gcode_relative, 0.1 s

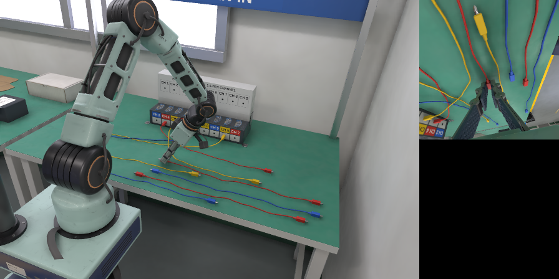R 455 2 32, 2 50 -86, -100 3 -1, 11. Base. Camera -407 -434 674, 82 26 -50, 34 -94 6

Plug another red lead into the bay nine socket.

G91 G1 X0.7 Y-4.7 Z12.8 A0.0 B0.0 C-3.0 S0.0
